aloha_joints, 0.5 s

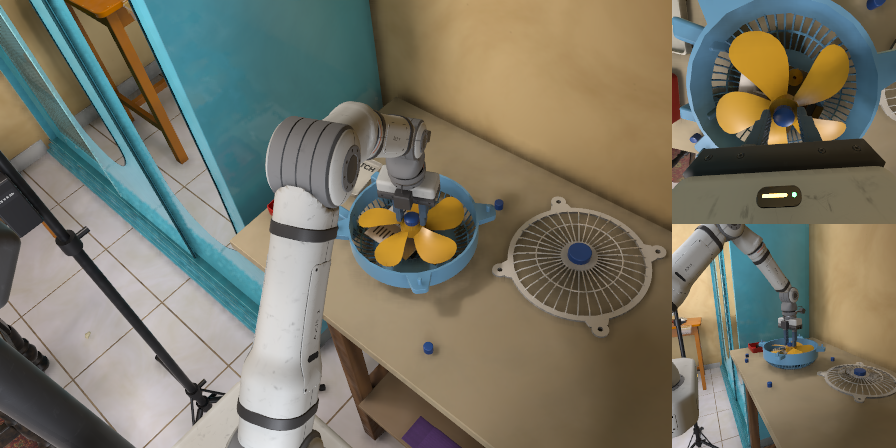R joints -22 39 97 0 44 -2, 586 211 98, 1 1 -100, 40 -92 0, 37. Torso joints 521. Camera 20 -334 1095, 36 51 -78, 68 -72 -16
[-0.380, 0.674, 1.696, 0.004, 0.763, -0.036, 0.34, 0.521]

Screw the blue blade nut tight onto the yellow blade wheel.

[-0.380, 0.675, 1.693, 0.005, 0.765, -0.389, 0.34, 0.521]
